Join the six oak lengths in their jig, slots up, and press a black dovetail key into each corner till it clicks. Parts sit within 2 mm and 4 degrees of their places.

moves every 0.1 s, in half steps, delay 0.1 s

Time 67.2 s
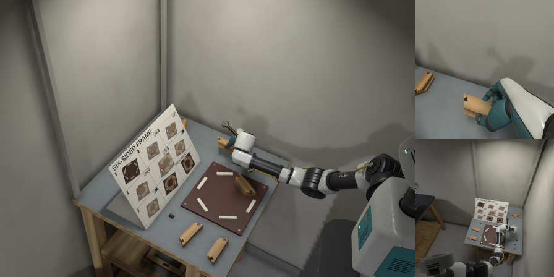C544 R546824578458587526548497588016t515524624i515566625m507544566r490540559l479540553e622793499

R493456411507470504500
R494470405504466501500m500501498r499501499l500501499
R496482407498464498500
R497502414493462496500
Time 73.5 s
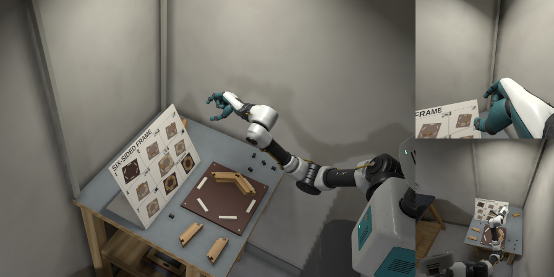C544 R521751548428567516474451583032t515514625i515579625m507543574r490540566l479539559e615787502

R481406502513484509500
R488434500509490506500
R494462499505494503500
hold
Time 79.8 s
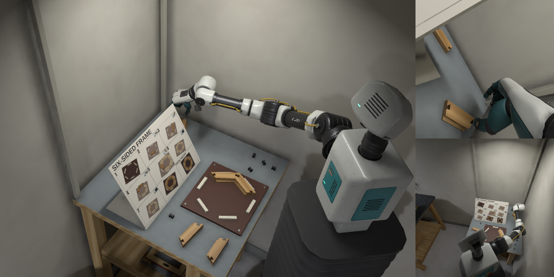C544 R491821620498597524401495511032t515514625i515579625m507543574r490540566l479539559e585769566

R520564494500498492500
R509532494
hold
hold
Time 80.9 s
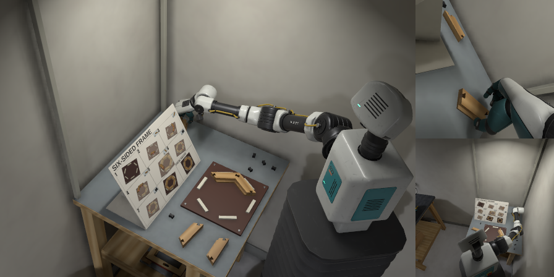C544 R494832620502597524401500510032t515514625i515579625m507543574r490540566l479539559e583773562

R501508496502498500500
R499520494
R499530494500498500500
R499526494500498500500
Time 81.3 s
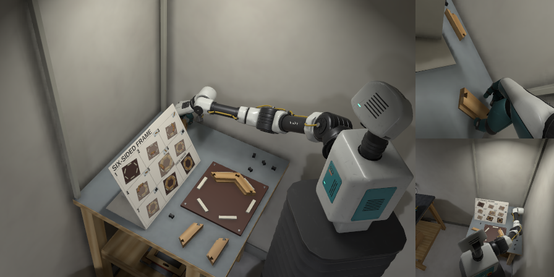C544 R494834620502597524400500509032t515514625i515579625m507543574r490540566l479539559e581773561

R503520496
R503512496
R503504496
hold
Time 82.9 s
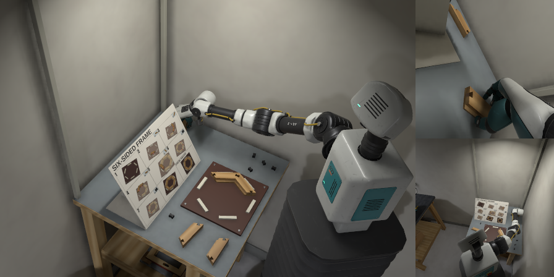C544 R494840620502597524400500508025t515519625i515574625m507543574r490540566l479539559e577773558

Rt500504500i500495500
Rt500505500i500495500
Rt500505500i500495500
Rt500501500i500499500
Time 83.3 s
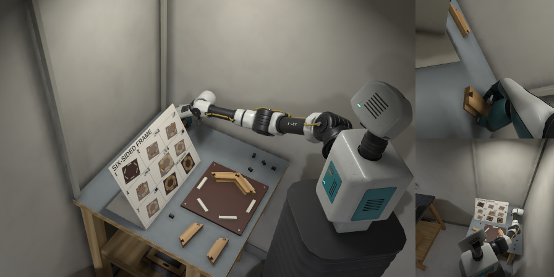C544 R494840620502597524400500508018t515523625i515569626m507543574r490540566l479539559e577773558

Rt500507498i501493498m500500499r500500499l500500499
Rt501513497i502488497m500500497r500500497l501500497
Rt501517496i502484496
R505482497t501516496i502485496m500500497r500500497
R506462501t501517496i502484496m500500497r500500497l501500498
R507434505504500499500m500500497l500500498
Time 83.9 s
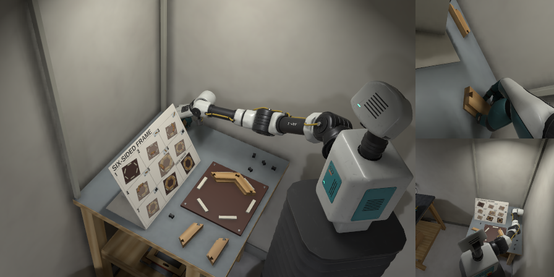C544 R494840620502597524400500508016t515525624i515567625m507543572r490540563l479539557e578773558

R511406508509498496500t501516496m500500497r500500497l500500498
R511386506514500493500m500500497r500500497l500500498
R510378500516502489500
R504378489517510487500m500500497r500501498l500501498
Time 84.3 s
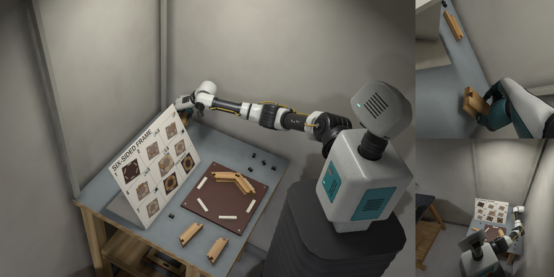C544 R495824622504596529400502508015t515525625i515567626m507543567r490540559l479539554e585770565

R500380478515518489500
R500380469512526490500
R509384463510528490500m500501498r499501499l500501499
R521388455510528490500
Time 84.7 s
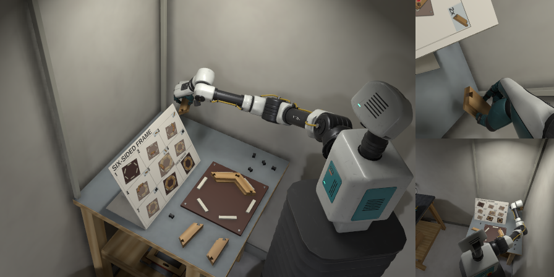C544 R495804620513592537402508516015t515525625i515567626m507543565r490541558l479540552e586766568

R534396450510526490500
R545410440511522488500m500501499r500501499l500501499
R551424427511516488500
R551446408512512490500
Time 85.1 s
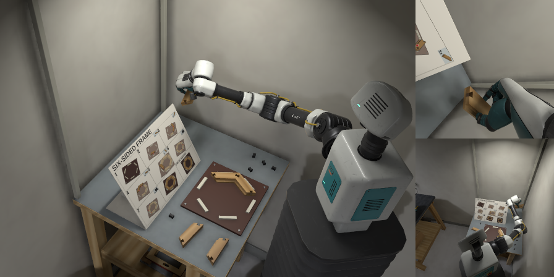C544 R501782610527587540407512536016t515525624i515567626m507545563r490542557l478541551e584764569

R547468395511508494500
R539496385508504500500
R533514384505500505500
R531532386502498509500
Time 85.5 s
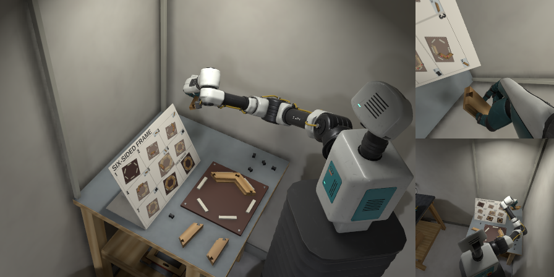C544 R509775594532583545410512542016t515525624i515567626m507545562r490542556l478542551e586768567

R530542392498498512500
R527554395491500513500
R526562399487500512500
R523568405486500509500
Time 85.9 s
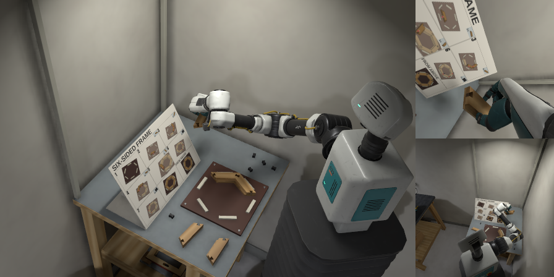C544 R515783571525586545409505541016t515525624i515567626m507545562r490542556l478542551e590781559

R520574408484502509500
R517578414484502509500
R517582416482504509500
R516584420484506509500
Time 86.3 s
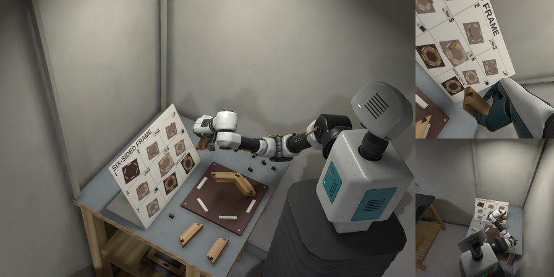C544 R519797553519591537409502541016t515525624i515567626m507545562r490542556l478542551e595797542

R516586422484508509500
R517590426486508509500
R517594434488508510500
R514588450490506508500
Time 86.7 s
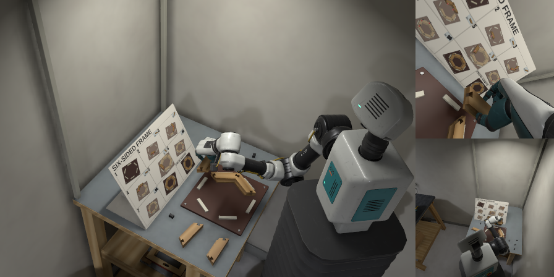C544 R522814538515595526411501545016t515525624i515567626m507545562r490542556l478542551e605807522

R511574467
R505546485
R501520494
hold
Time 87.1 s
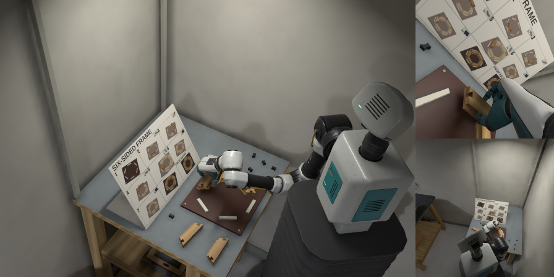C544 R524829531512597521412500548016t515525624i515567626m507545562r490542556l478542551e614810512

R500498498
hold
R500498498t503516496i502484495r500501500
R498502500500500502500
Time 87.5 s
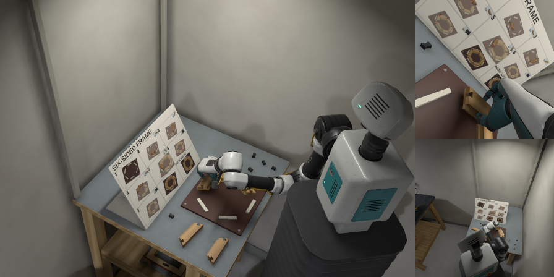C544 R524830531512597521412500548016t515525624i515567626m507545562r490542556l478542551e614810512

R494510499
R496518499
R498522498t500517496
R503520496
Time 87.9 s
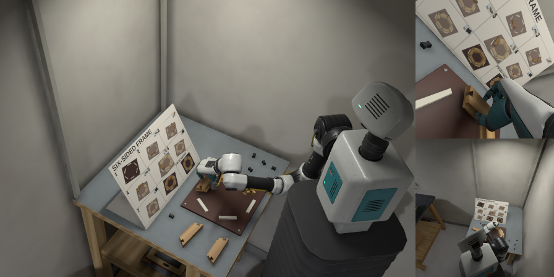C544 R523833531511597521412500548016t517525625i515567625m507545562r490543556l478542551e615810512

R503516496
R503512496
R500508498
R500506498
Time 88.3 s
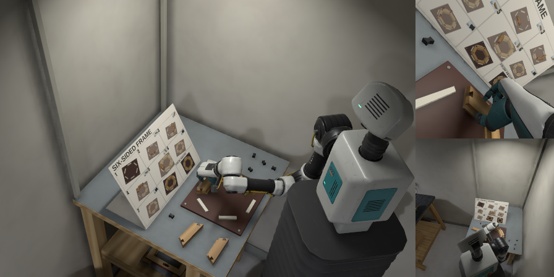C544 R523836531511597521412500548016t516524625i515567625m507545562r490543556l478542551e616810512

R498504500
hold
R498500500
hold
hold
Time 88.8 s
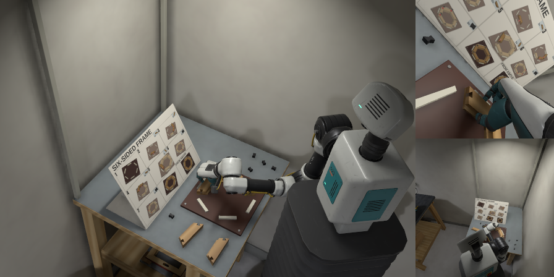C544 R523837531511597521412500548017t516524625i515567625m507545562r490543556l478542551e616810512

R500498498
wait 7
Rt501512497i502490497
Rt500503499i500497499
Rt500499500i500501500
Rt500497500i500503500
Rt500495500i500505500m500500501
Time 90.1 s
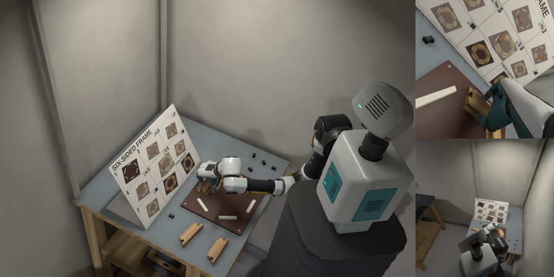C544 R523837531511597521412500548018t516524625i515568625m507545562r490543556l478542551e617810512

Rt500489500i500512500m500499505r500500503l500499501
Rt500492500i500509500m500499506r500499504l501498505
Rt500496500m499500506r500496505l500498504
Rm499500506r500498506l501498506
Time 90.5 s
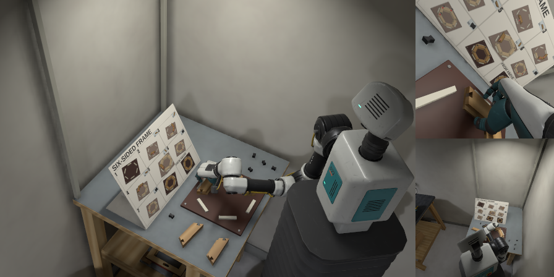C544 R523837531511597521412500548030t515516625i515577625m507544565r490543558l478541551e617810512

Rm500499505r500500504
R498492498m500499504r500501503l501500504
R496472499502500502500r500500502l500500502
R492444500501500504500
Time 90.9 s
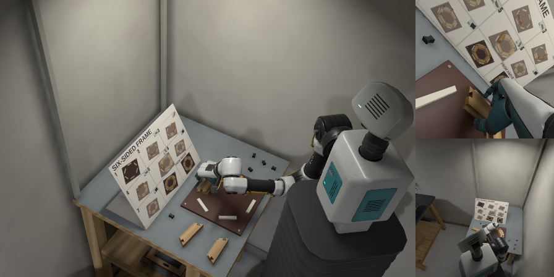C544 R523837531511597521412500548032t515514625i515579625m506544573r490541564l479539558e617810512

R487414502502498511500
R482394500502496519500
R479384502505494527500
R475382501506492534500
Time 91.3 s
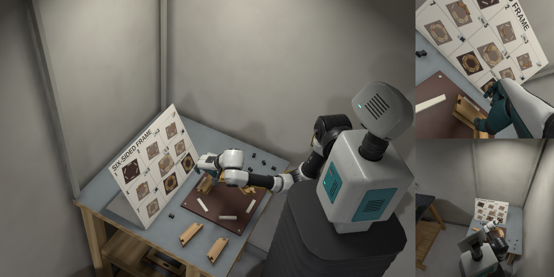C544 R521826532506597522412495547032t515514625i515579625m506543574r490541565l478539559e613810513

R475384501505492536500
R475384501505492538500
R476386499505492536500
R476384499507492536500
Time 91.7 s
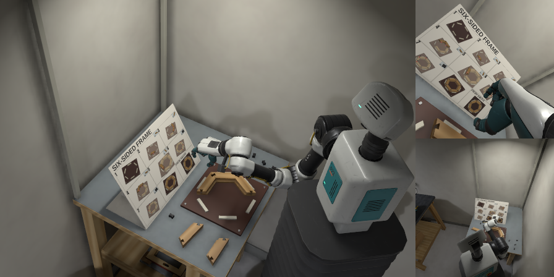C544 R515801533481595525414471541032t515514625i515579625m506543574r490541566l478539560e609809517

R476386497507492536500
R478386498507492536500
R480384496505490536500
R481384494506490534500
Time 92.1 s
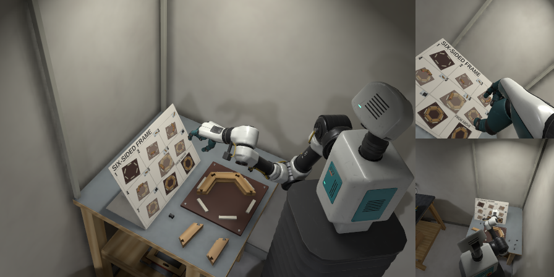C544 R509779533457586528421450535032t515514625i515579625m506543574r490541566l478539560e603807521

R483386495507492534500
R483386495507492534500
R485386493507492534500
R487384491507492534500
